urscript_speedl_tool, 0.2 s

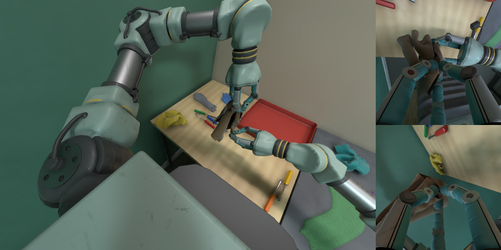R 195 436 302, -66 42 62, -44 45 -78, 7, tips 0 -9 147, 11 6 147, -12 7 147. L 179 295 323, 19 96 -18, 98 -20 -4, 1, tips 0 9 148, 8 -4 148, -7 -5 148. Base. Camera 590, 0 77 64, 100 0 0

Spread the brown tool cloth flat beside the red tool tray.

speedl(in_tool([0.000, 0.000, 0.000, 0.00, 0.00, 0.00]), a=5) # right
rq_move(255) # right
set_thumb([0.000, 0.018, -0.004]) # right
set_index([-0.013, -0.008, -0.004]) # right
set_middle([0.013, -0.008, -0.005]) # right
speedl(in_tool([0.000, 0.000, 0.000, 0.00, 0.00, 0.00]), a=5) # left
rq_move(205) # left
set_thumb([0.000, 0.000, 0.000]) # left
set_index([0.000, 0.000, 0.000]) # left
set_middle([0.000, 0.000, 0.000]) # left
set_base([0.000, 0.000, 0.00])
